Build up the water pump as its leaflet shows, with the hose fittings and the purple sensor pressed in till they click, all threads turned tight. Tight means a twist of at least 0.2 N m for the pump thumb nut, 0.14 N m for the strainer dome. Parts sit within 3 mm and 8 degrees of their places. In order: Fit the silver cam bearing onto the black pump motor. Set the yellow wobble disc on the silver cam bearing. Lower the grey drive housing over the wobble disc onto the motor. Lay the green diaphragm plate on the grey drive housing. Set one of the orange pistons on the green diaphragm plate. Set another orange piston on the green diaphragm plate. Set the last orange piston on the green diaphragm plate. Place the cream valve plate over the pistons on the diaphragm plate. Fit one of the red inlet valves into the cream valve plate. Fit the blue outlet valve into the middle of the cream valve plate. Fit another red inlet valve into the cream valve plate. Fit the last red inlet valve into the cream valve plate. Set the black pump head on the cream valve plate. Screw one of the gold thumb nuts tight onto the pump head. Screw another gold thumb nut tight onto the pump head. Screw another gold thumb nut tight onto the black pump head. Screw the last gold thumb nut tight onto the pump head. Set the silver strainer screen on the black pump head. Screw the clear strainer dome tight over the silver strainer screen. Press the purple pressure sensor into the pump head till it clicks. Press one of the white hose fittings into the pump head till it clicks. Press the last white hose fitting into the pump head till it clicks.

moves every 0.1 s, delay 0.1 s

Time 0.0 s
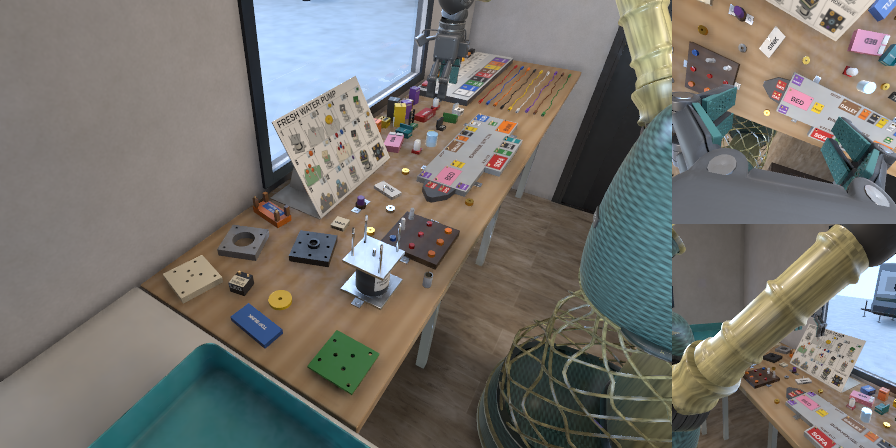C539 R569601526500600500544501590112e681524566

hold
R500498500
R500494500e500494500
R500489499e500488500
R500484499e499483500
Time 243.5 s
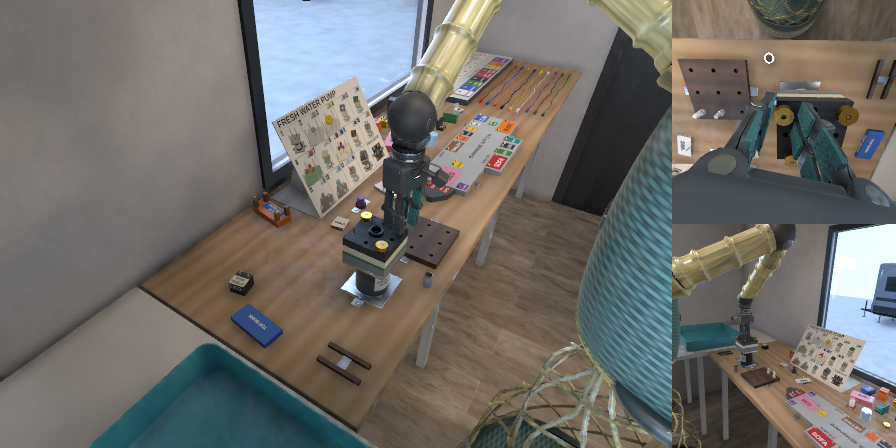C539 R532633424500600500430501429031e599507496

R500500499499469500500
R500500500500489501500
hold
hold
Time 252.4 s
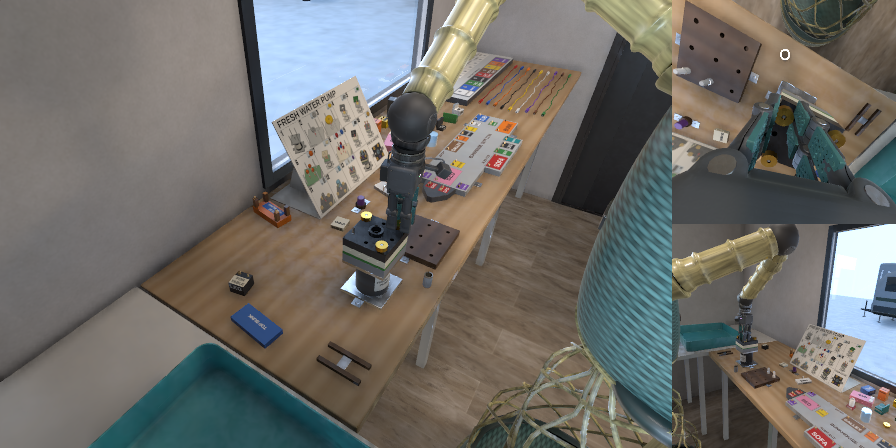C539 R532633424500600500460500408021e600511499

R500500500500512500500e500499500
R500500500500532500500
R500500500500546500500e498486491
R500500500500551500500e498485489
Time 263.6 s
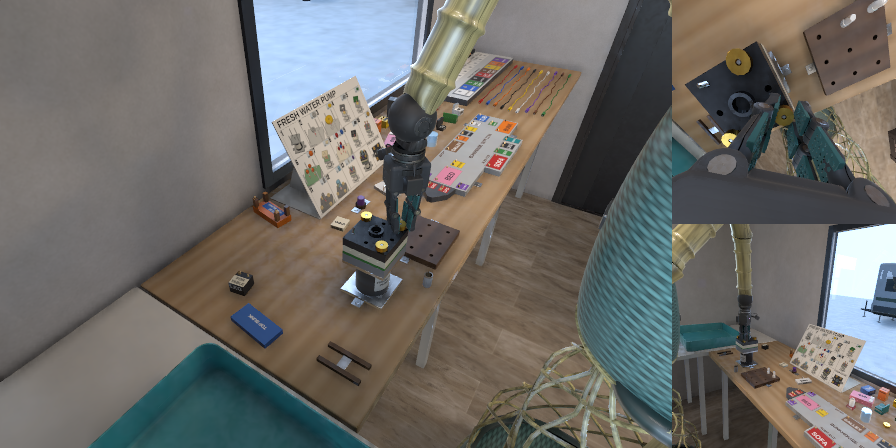C539 R532633424500600500598500522021e588471440

hold
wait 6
R500500500500500500521
R500500501
R500500501500501500500
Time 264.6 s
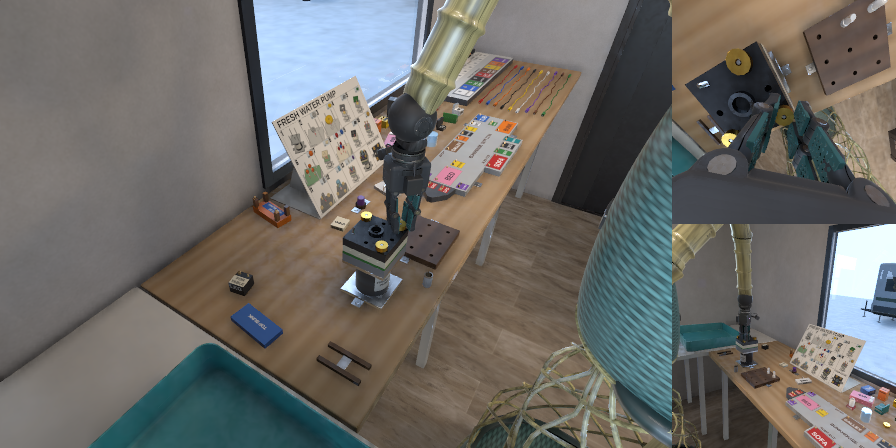C539 R532633424500600500598500522026e588471441

hold
R500499500
hold
R501498500
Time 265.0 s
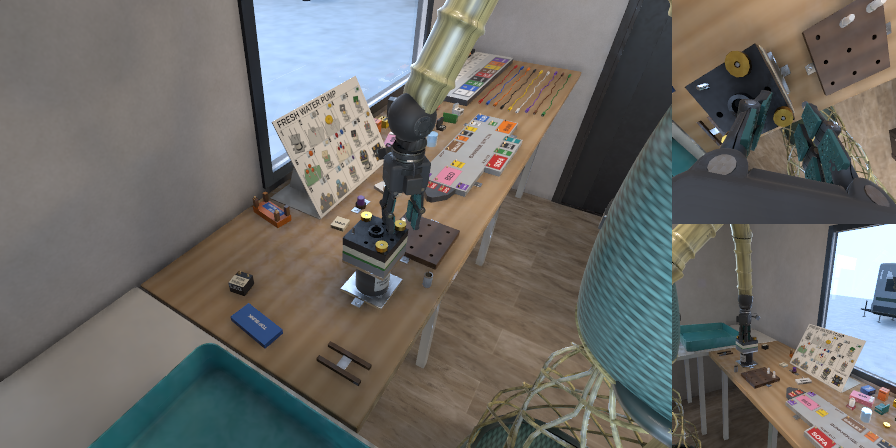C539 R532633425500600500598500521043e588470441

R501492499
R501485501
R504483513
R508486527500498500500
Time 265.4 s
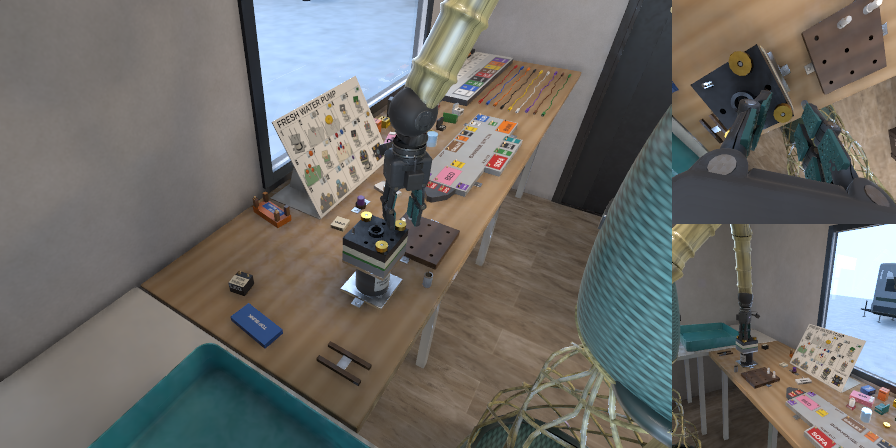C539 R532628425500600500598500521043e593467443

R512494542500496500500e523500534
R516502554500493500500e524506543
R518507558500490500500e525510547
R518508559500487500500e527513547
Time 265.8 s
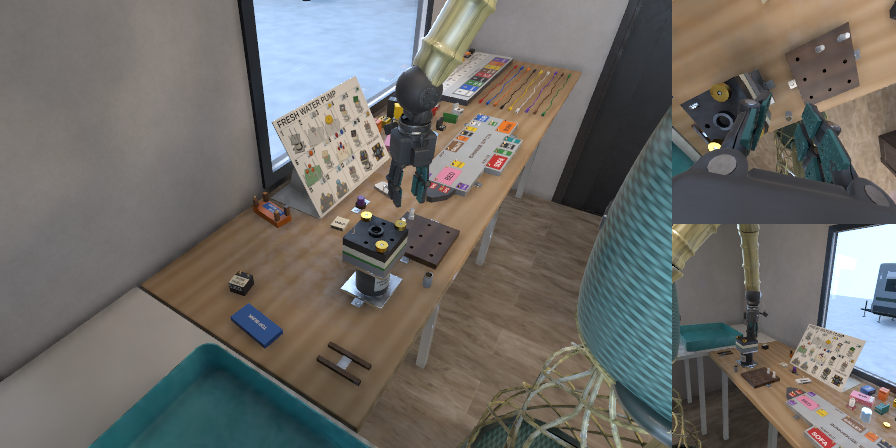C539 R537626442500600500596500527042e601468455

R518508558501483500500e529515548
R518508558501481500500e532518548
R517508559501480500500e535520546
R517508559501479500500
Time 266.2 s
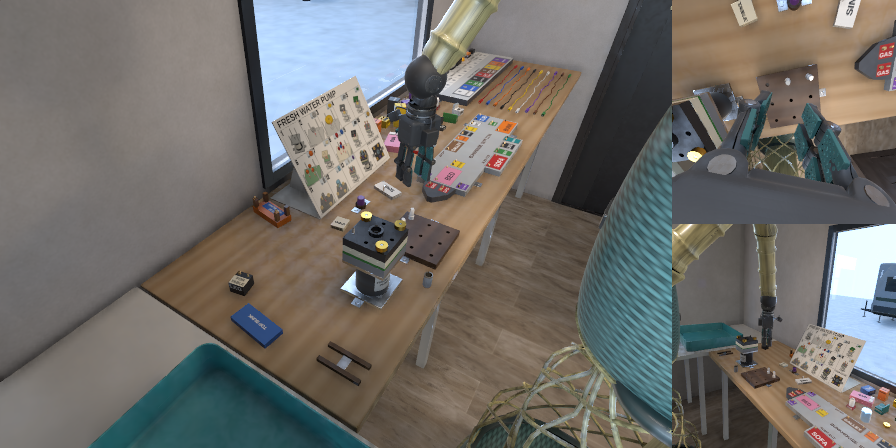C539 R546630471500600499585501553042e619478483

R518508559501479500500
R518508558500479500500e539526539
R517508558500479499500e540528537
R517508559501479500500e538528532
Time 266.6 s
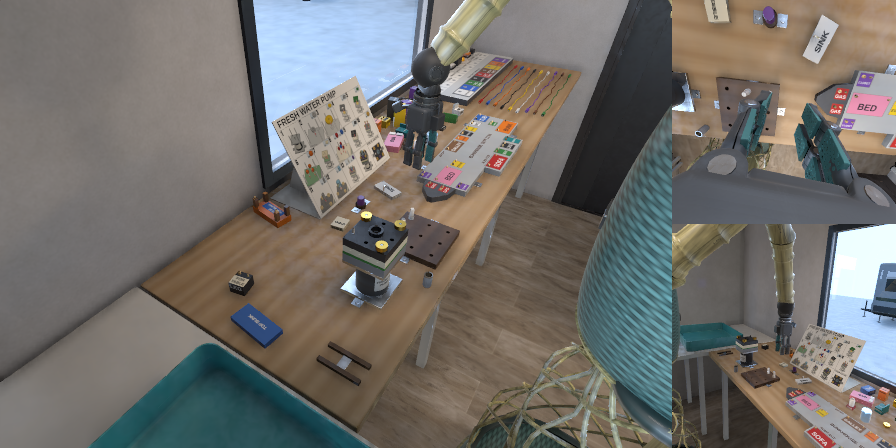C539 R554634498500600499564501577043e637489502

R517508559501479500500e536528528
R516507558501479500500e534528525
R516507558501479500500e531528522
R516507558501480500500e529528520
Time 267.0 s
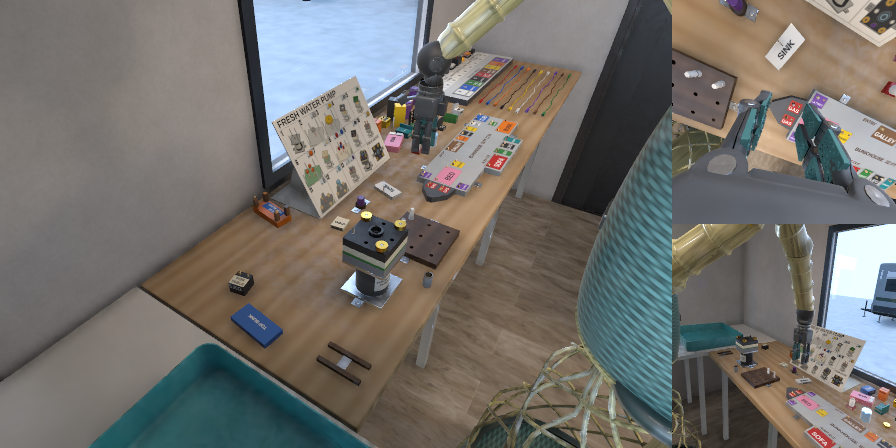C539 R561637521500600499540501592042e649500511

R517508559501480500500e526528517
R517508559501479500500e523528515
R516507558501479500500e519529514
R516507558501479500500e515527512
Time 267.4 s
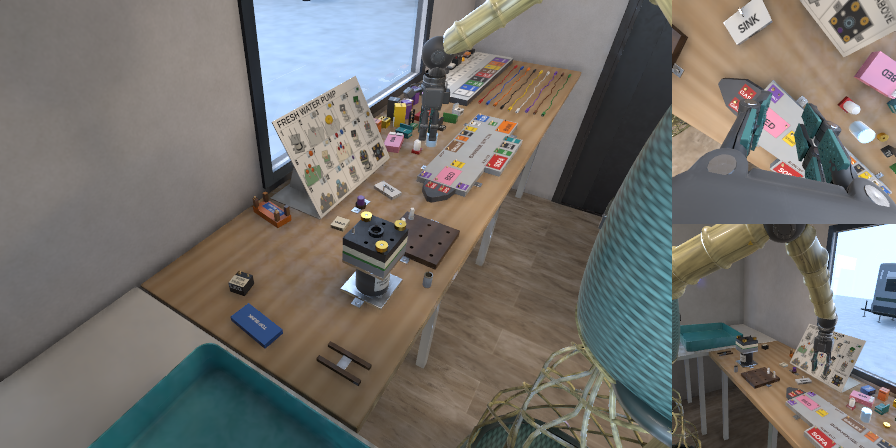C539 R569641547500600499509501600043e661513520

R516507558501479500500e510528511
R516507558501479501500
R516507558501480501500
R516507558501480500500
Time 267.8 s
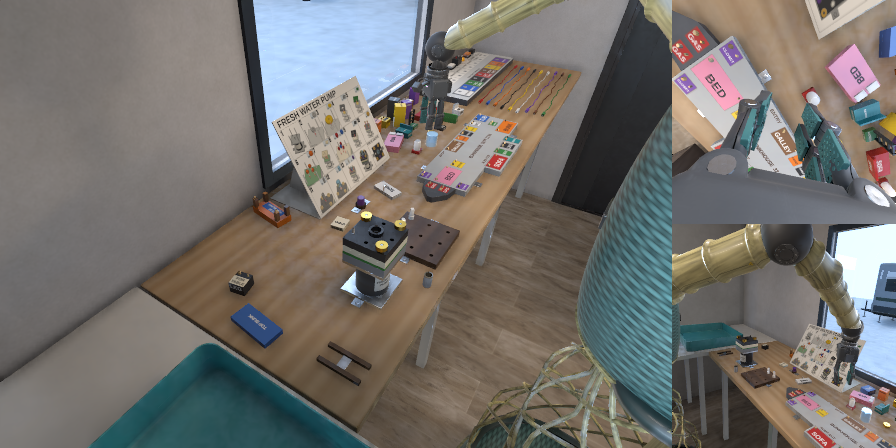C539 R576645573500600499477501597042e667526525

R515507559501481500500e495529508
R515508558501483500500e491531508
R515512555501487500500e485531507
R513517550501490501500
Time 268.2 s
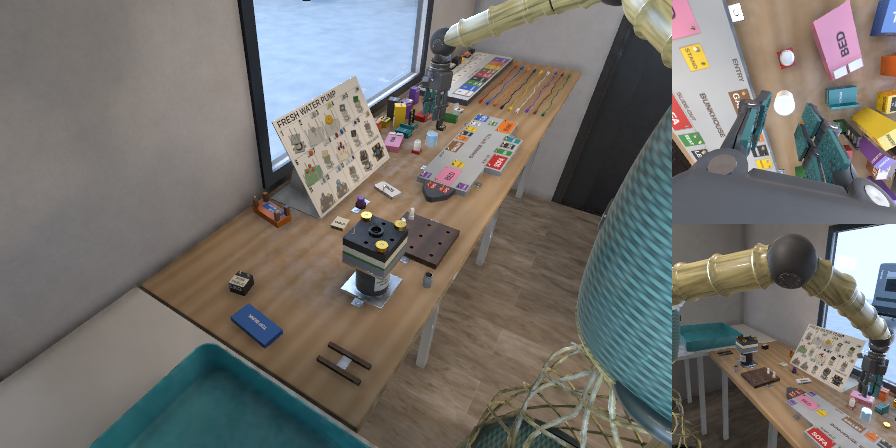C539 R584648600500600499451501587043e665539528

R508524538501494501500
R504527524502497500500
R501523512502498500500
R498517504
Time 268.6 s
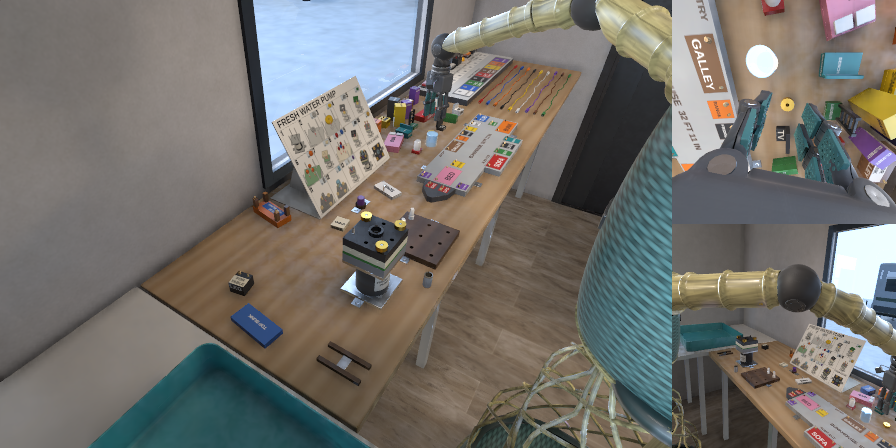C539 R590660618500600499441501581043e656554531

R497510500
R498505499
hold
hold
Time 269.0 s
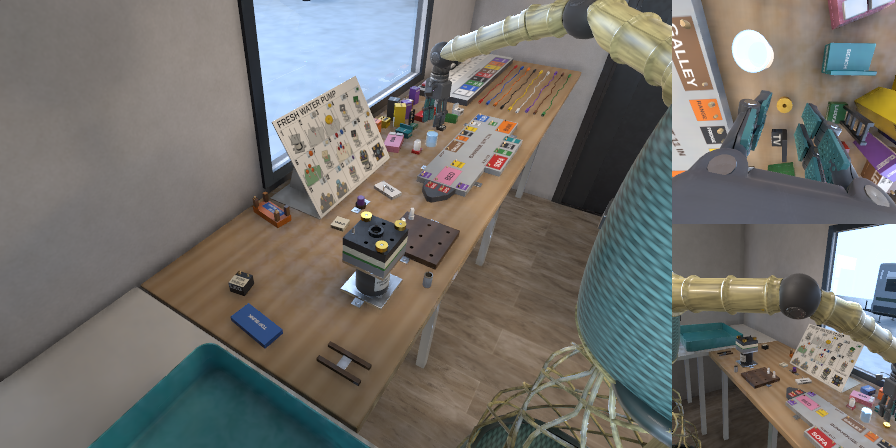C539 R590664619500600500441500581043e654556531

hold
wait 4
R499498499
hold
hold
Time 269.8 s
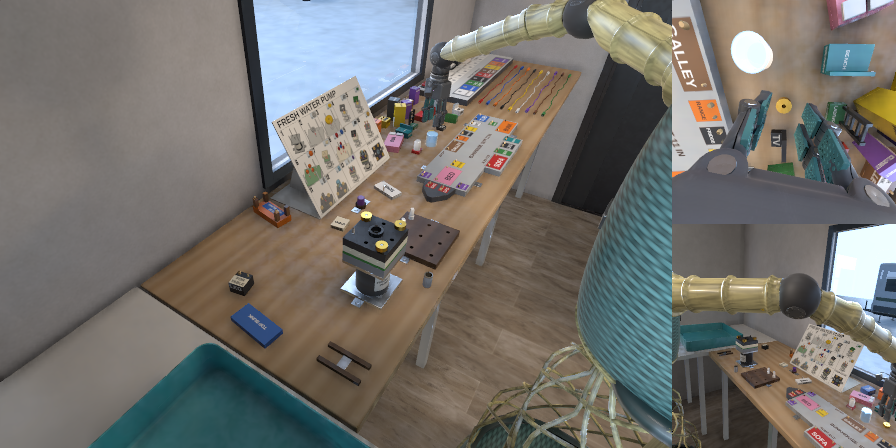C539 R589664619500600500441500581043e654556531

hold
R500505499
R500511499
R499516499
R499517499
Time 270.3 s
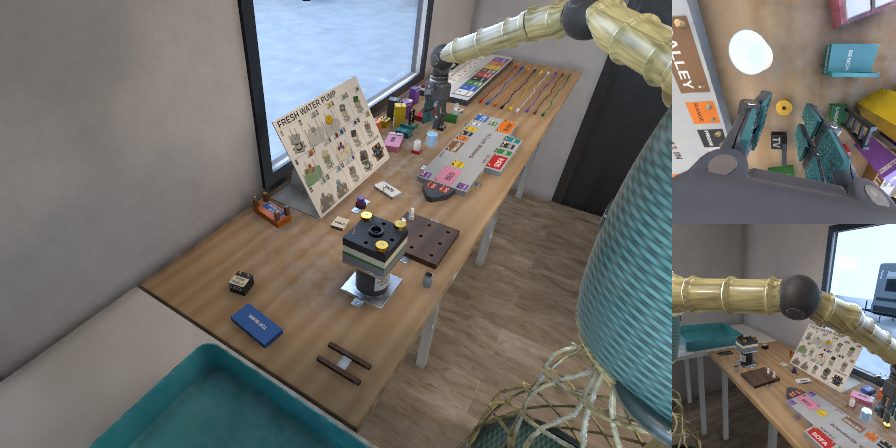C539 R589668618500600500441500581043e653559531

R499515499
R500510499
R500505499
R499502499
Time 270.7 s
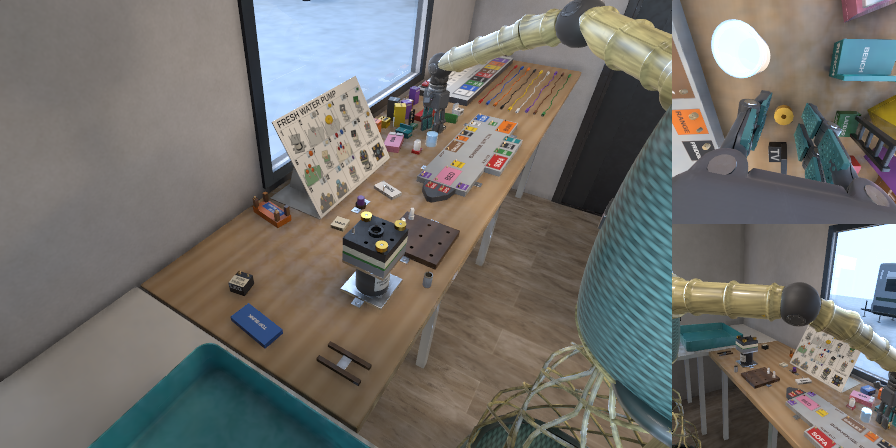C539 R589674618500600500441500581043e651562531

hold
hold
hold
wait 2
R500499499500500500469
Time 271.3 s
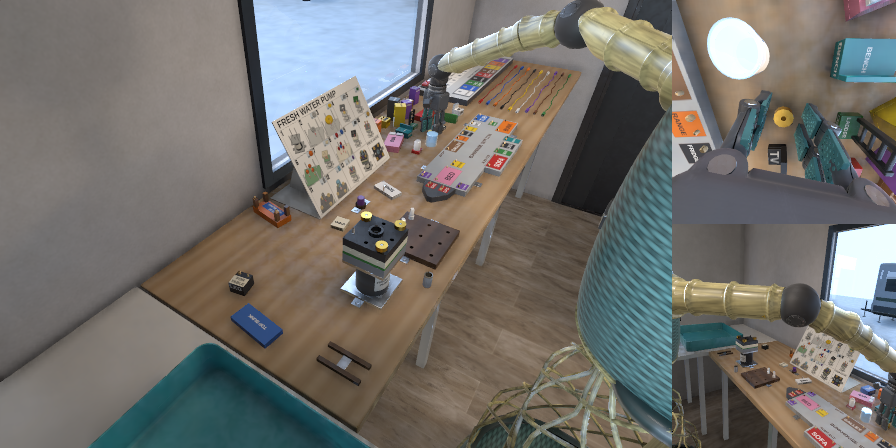C539 R589674618500600500441500581043e651562531

hold
hold
hold
hold
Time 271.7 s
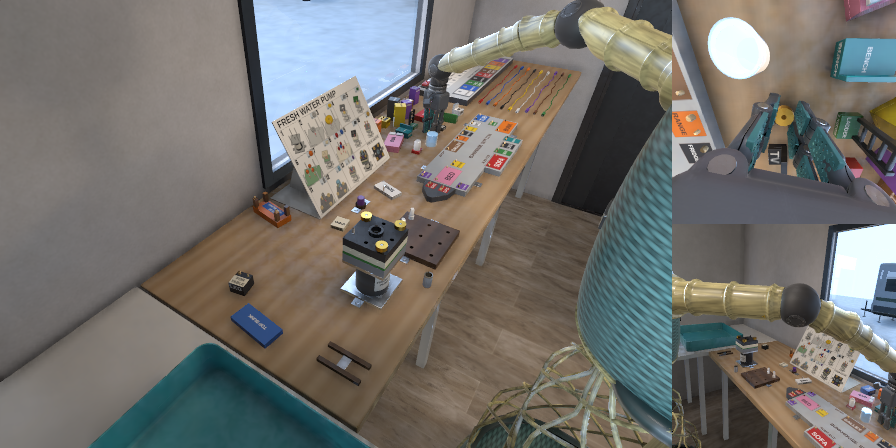C539 R589674618500600500441500581022e651562531

hold
R500495500
R500486500e505495501
R499472497500499500500e511484500
R497455494500497500500e514472499
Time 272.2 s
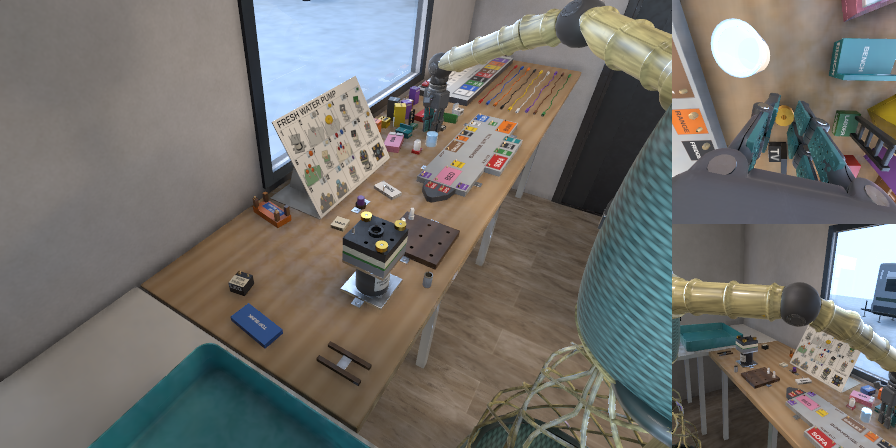C539 R589671618500600500441500581022e654559531

R494448486500495500500e517465498
R490451475500492499500e518463496
R486462464500488499500e520467495
R481475454499484500500
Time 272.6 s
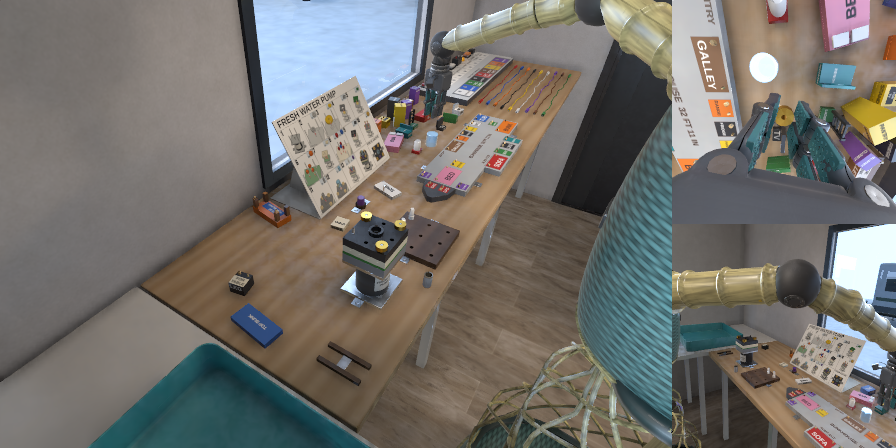C539 R586650610500600501433499574022e662543529

R478484447499480500500
R477489443499476500500
R476491441499473500500e509485496
R476491441499472500500e505489497
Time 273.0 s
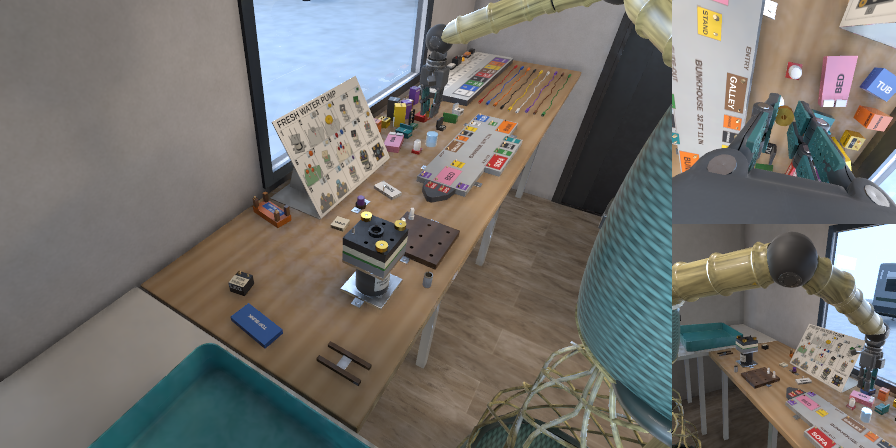C539 R576643587500600501413499549022e668533527

R476491442499472500500e501489497
R476492442499472499500e498490497
R476492442499472499500e495490497
R476492441499472500500e492490497
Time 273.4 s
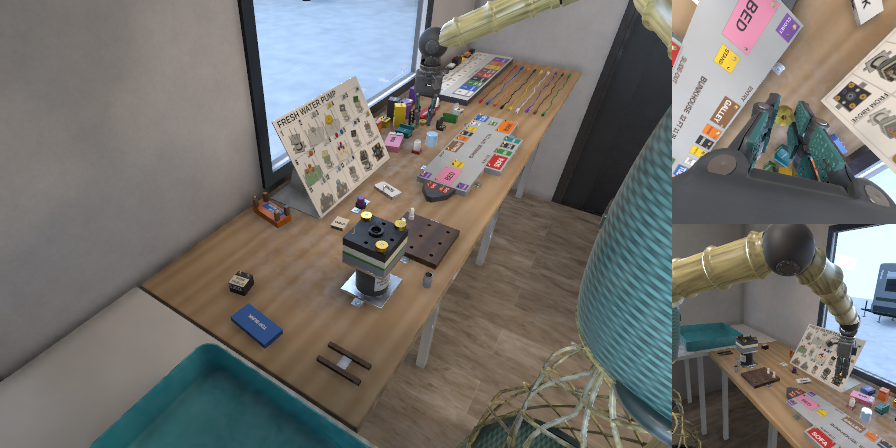C539 R567640565500600501401500514022e668530526

R476491441499472500500e489491497
R476491442499472500500e486491497
R476492443499472500500e483492497
R476492442499472500500e480492497
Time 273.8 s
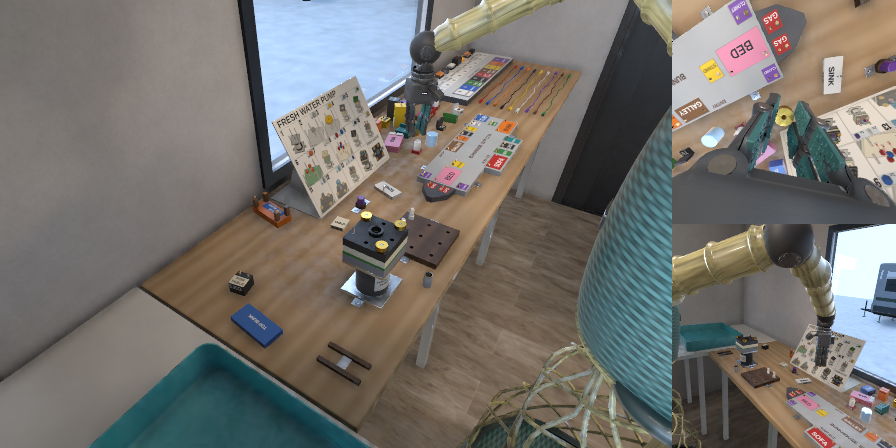C539 R557636540500600501404500471022e663525524

R476492441499472500500e477493496
R476492442499472500500e474492495
R476492442499472500500e472494495
R476491442499472500500e470493494
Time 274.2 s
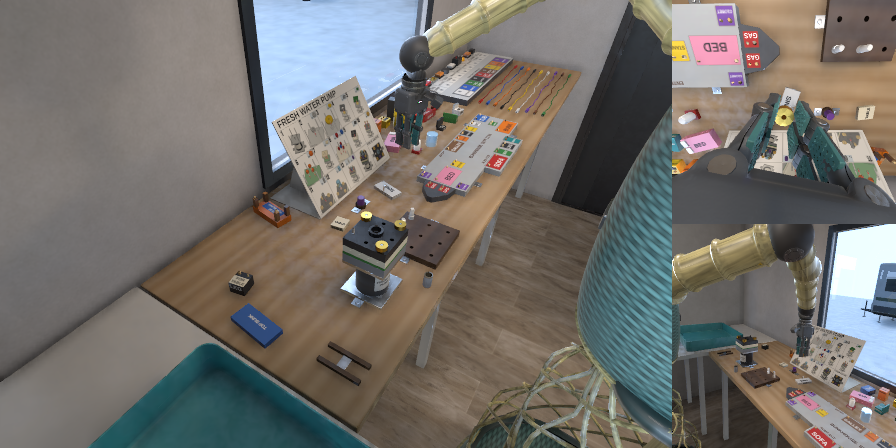C539 R547633514500600501425501434022e653521522

R476492442499472500500e468493492
R476491443499472500500e466494491
R476491443499472500500e465495490
R476491443499472500500e463495488
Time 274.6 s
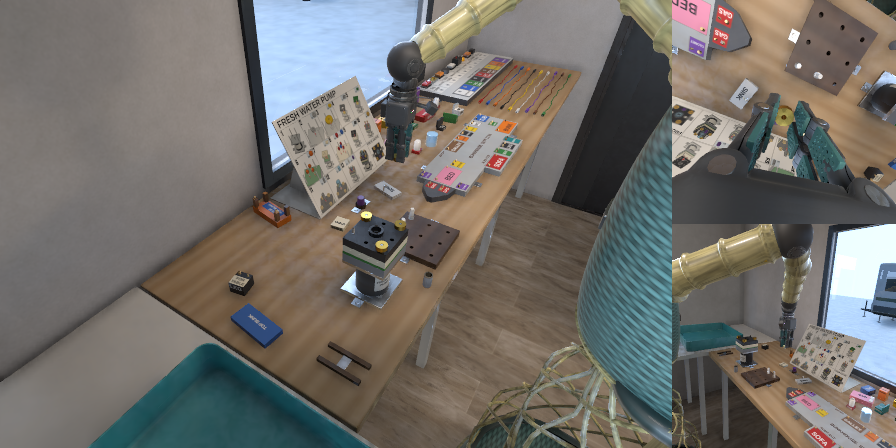C539 R535628486500600501465501406022e635517517

R476493443499472500500e462496487
R476493443499473500500e460497485
R476493443499475500500e459498483
R477493443499478501500e460498481
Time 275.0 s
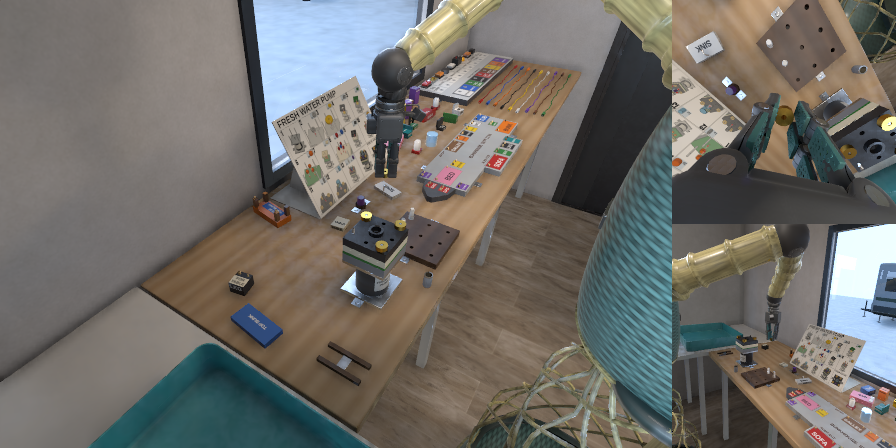C539 R525625460501600500507500400022e617515510

R477494443500482501500e459499479
R477495444500486500500e459499477
R479498450499490500500e462500477
R483502458499494500500e468501480
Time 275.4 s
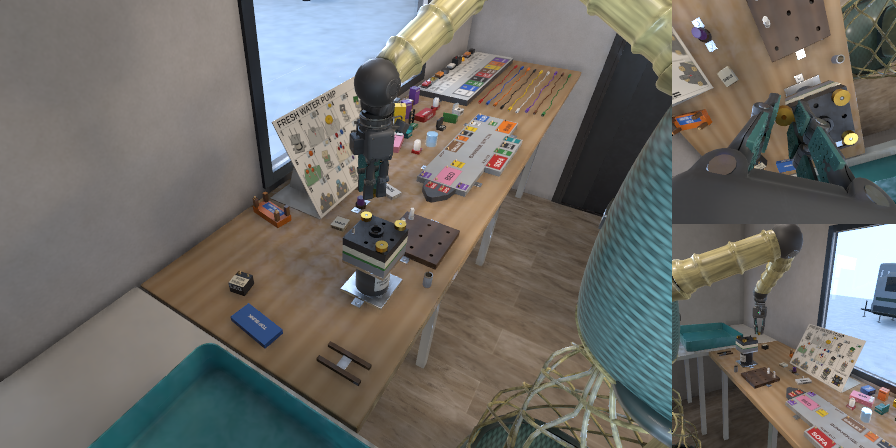C539 R515623435501600500532500405022e599514499

R488506470499497501500e476504485
R492510482e484505490
R495509491e490505495
R498506496500500500500e495504498
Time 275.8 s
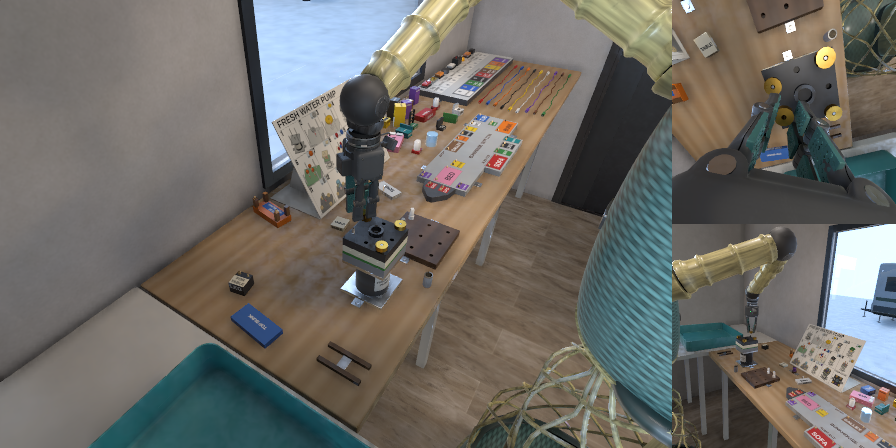C539 R510626423500600500536500407022e590516494

R500503499
hold
hold
hold
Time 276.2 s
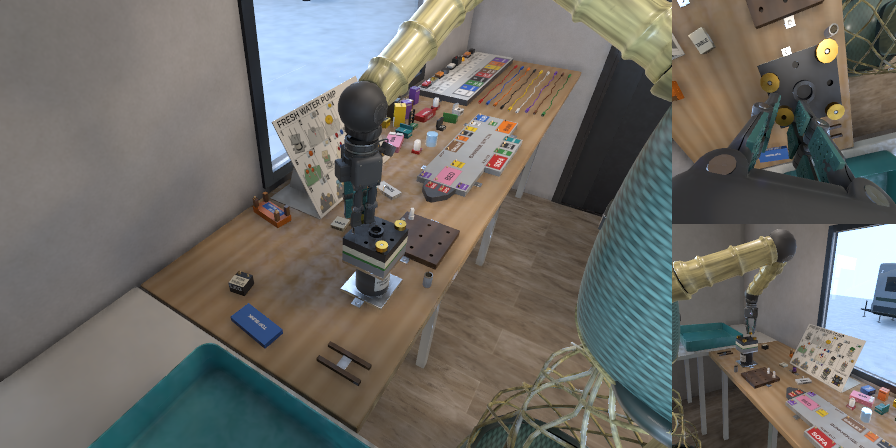C539 R510627423500600500536500407022e590516494

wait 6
R500501500
hold
hold
hold
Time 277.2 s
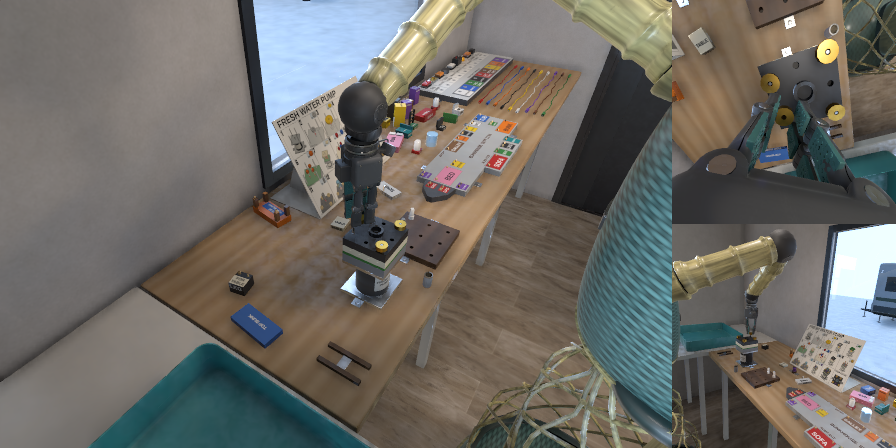C539 R510627423500600500536500407022e590516494

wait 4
R498500498
R495500497
R495500496
R495500496
R496501497
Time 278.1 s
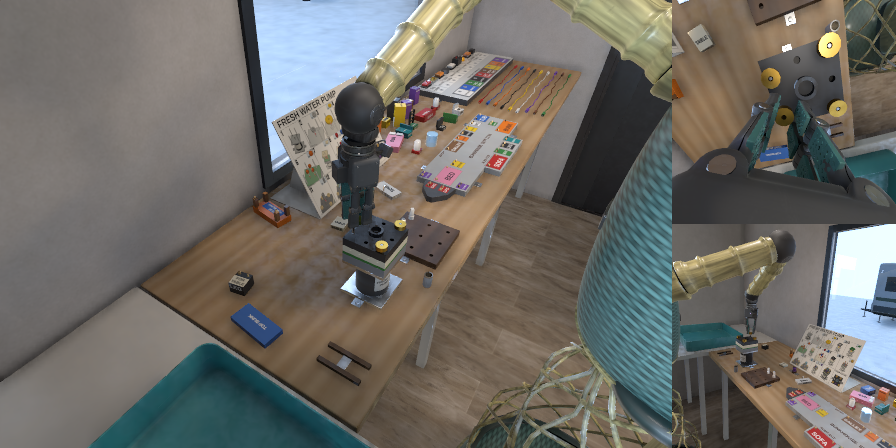C539 R508628422500600500536500407022e588517493

R497502498
R499504499
R500505500
R500505500
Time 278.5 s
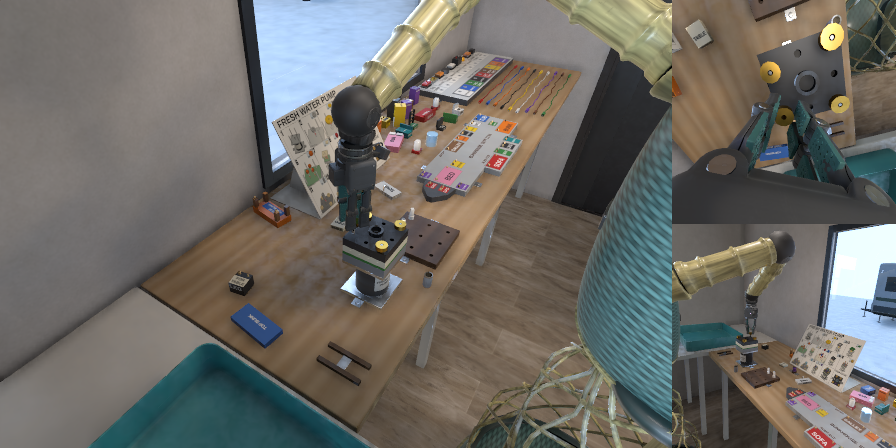C539 R507629421500600500536500407022e587518492

R500504500
R500504500
R500505499
R500505499
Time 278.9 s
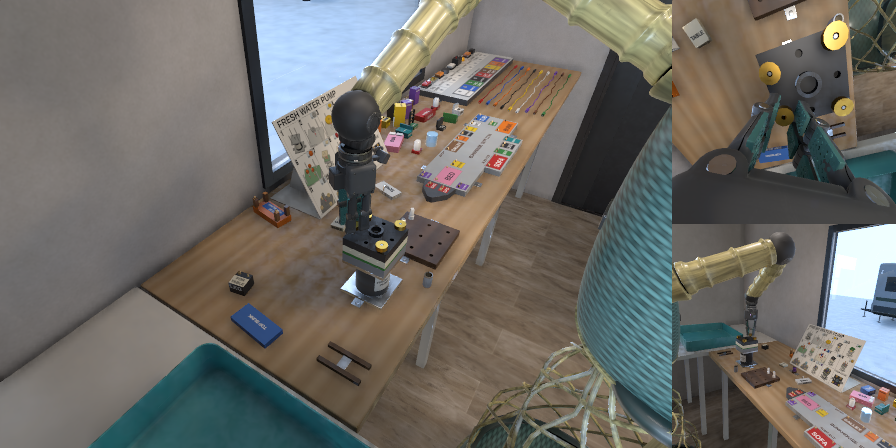C539 R507631421500600500536500407022e586518492

hold
hold
R501500500500522500500e499495497
R501500500500544500500
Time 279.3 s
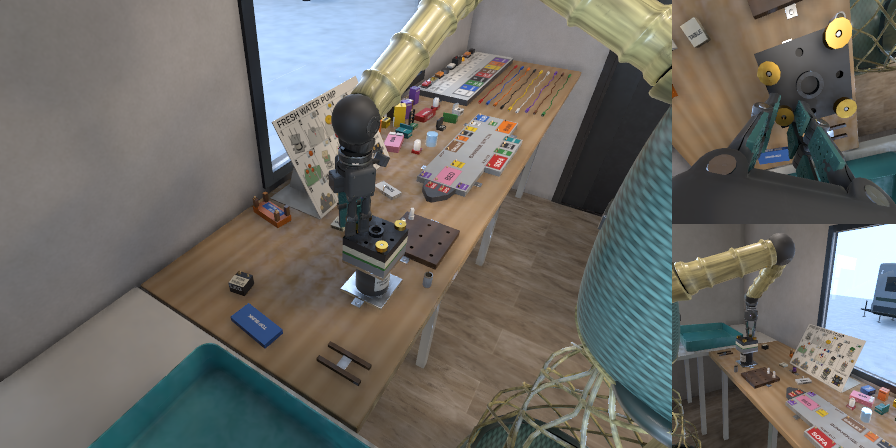C539 R507632421500600500532500405022e585518491

R501500500500552500500e498483488
R501500500501552500500
R501500500501552500500e496481484
R501500500500553500500
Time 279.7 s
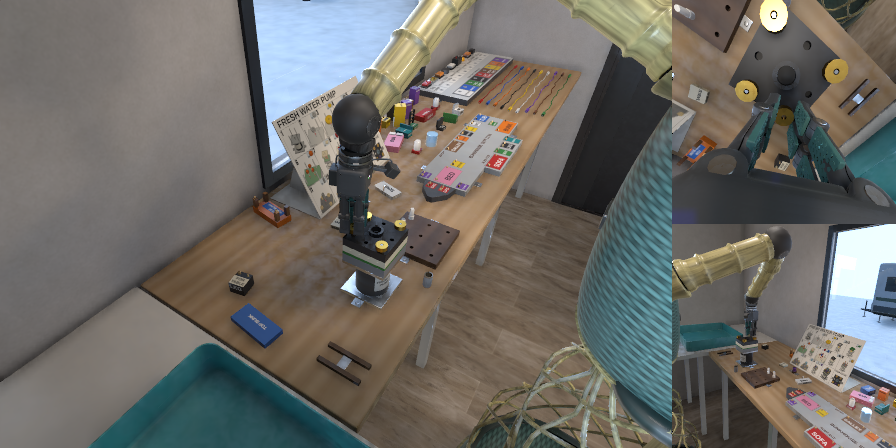C539 R507632421500600500456499410022e584510486

R501501500500553499500
R501501500501552499500e495478477
R501501500501552499500
R501501501501552499500
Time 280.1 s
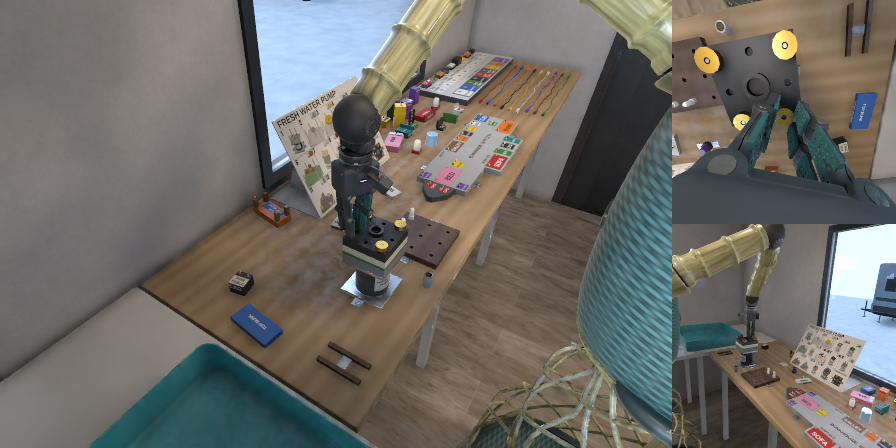C539 R507632421499600499408499460022e583503479

R501501501501552499500e494477471
R501501501501552499500
R501501501501552499500
R501501501501552499500e493479465
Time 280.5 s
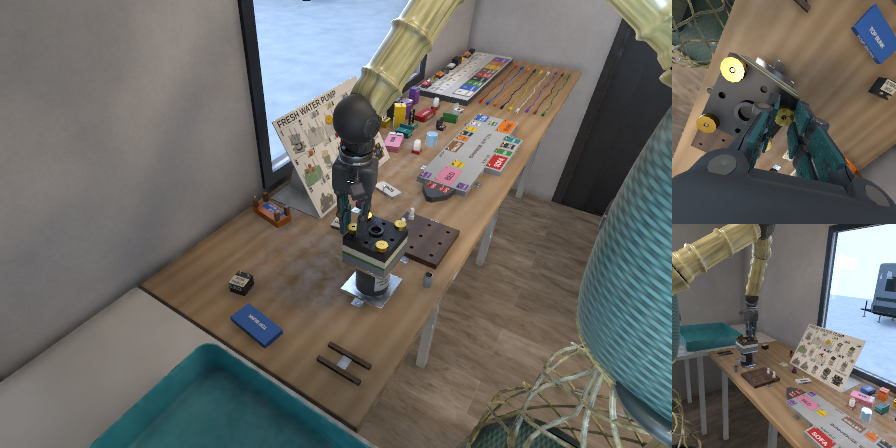C539 R507632421499600499411499546022e581490463

R501501501501553499500
R501501501501553499500
R501501501501552499500
R501501501501552499500
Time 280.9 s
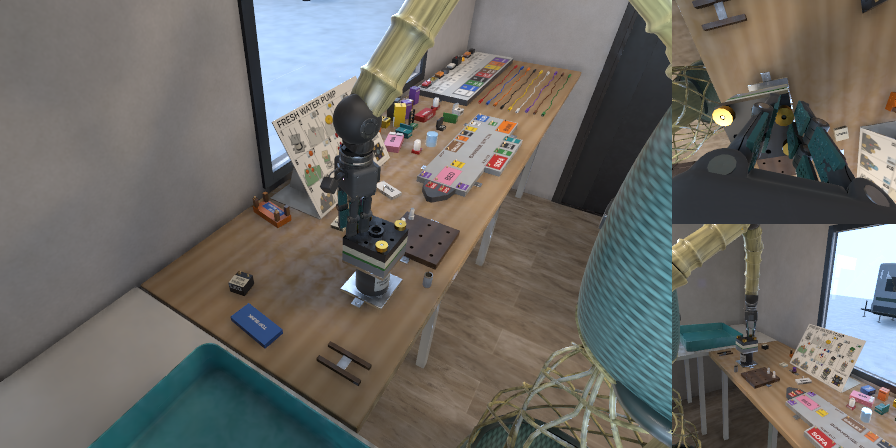C539 R507632421499600499463500593022e579483451

R501501502501552499500e493489461
R501501502501552499500
R502501502501549499500
R501501502501547499500e495495471
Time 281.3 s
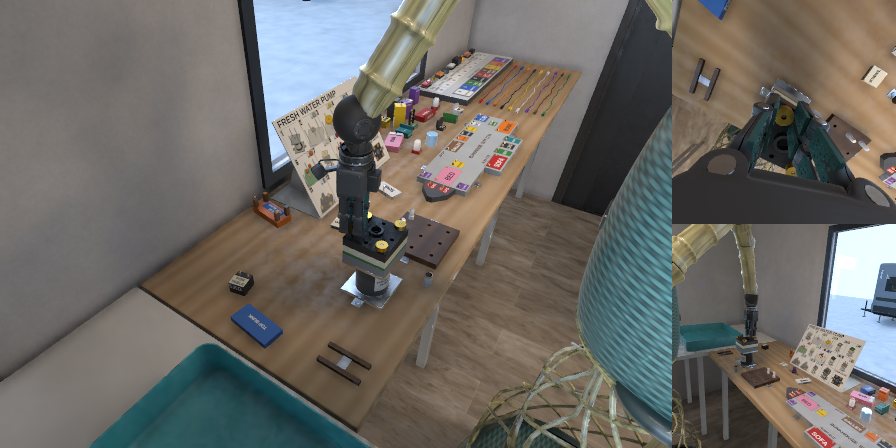C539 R507632421499600499540501592022e577478434

R501501502501546499500e497499488
R501501502501545499500e498500495
R501501502501545499500e499501497
R501501502501545499500e499501499
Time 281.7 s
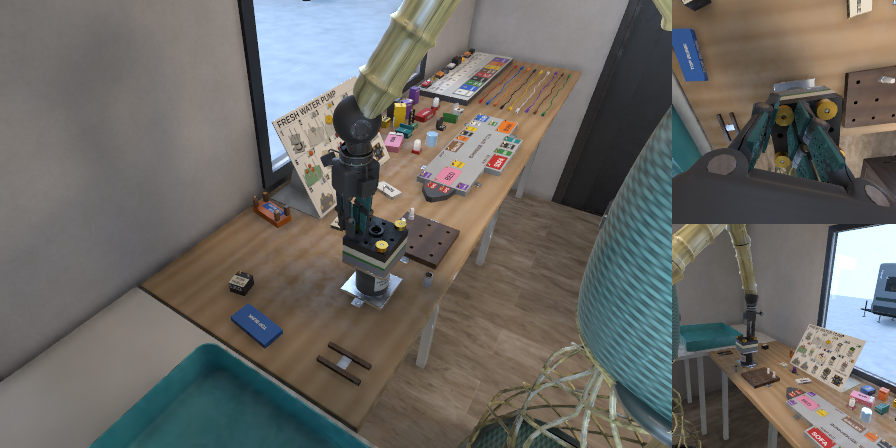C539 R507632421499600499590501544022e576477428

R501501502500545499500e499501499
R501501502500545499500e499501499
R501501502501544499500e499501499
R501501502501530499500
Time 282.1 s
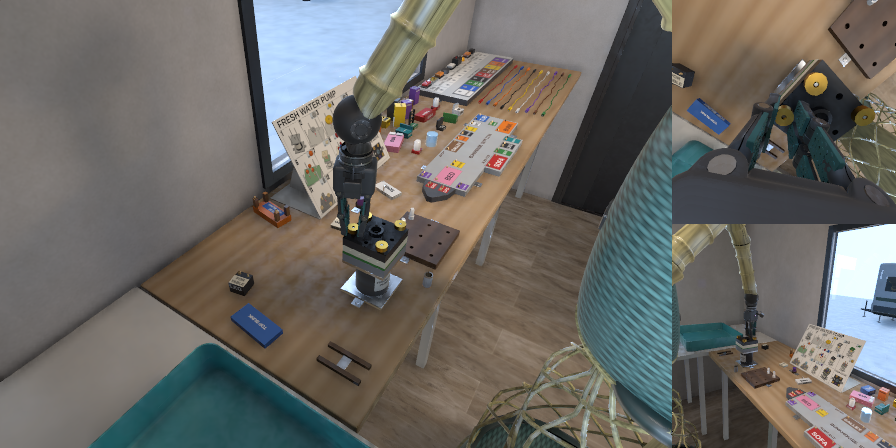C539 R507632421499600499595501468022e576477428

R501501502500512499500
hold
hold
R500500501500500500500
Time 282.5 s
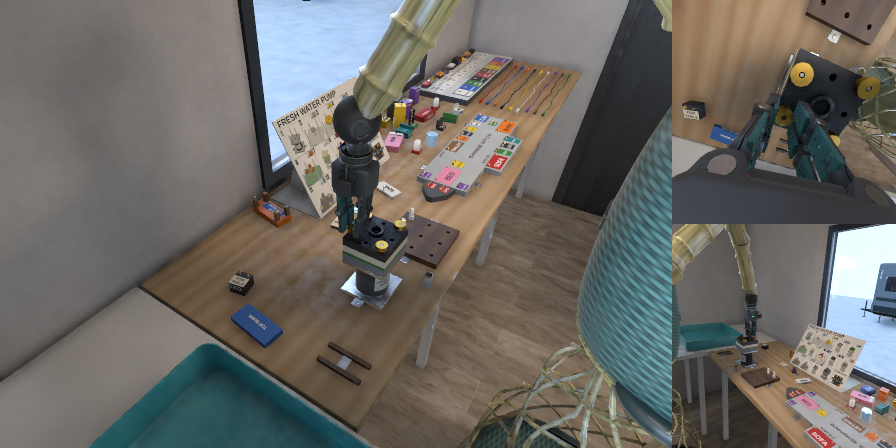C539 R507632421499600499587501450022e576477427

hold
hold
hold
R500500500500500500500
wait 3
R500500500500499500510
R501500501500499500509
